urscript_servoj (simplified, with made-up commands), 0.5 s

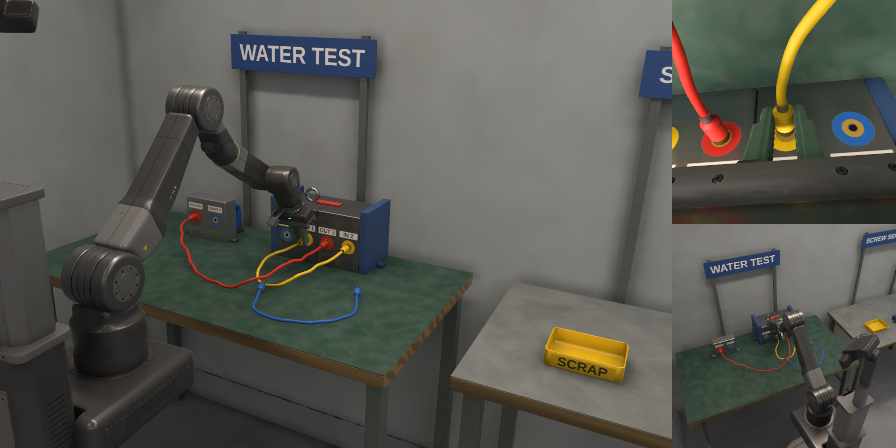R joints 1 54 67 -2 34 5, 756 -87 82, 42 -3 -91, 8 100 0, 17. Torso joints 433. Base. Camera -796 -866 712, 87 38 -32, 40 -92 2
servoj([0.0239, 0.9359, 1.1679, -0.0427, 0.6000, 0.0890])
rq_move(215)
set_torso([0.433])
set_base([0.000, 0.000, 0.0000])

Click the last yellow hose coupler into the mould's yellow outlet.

servoj([0.0248, 0.9816, 1.0748, -0.0448, 0.6440, 0.0868])
rq_move(254)
set_base([-0.001, 0.000, 0.0001])
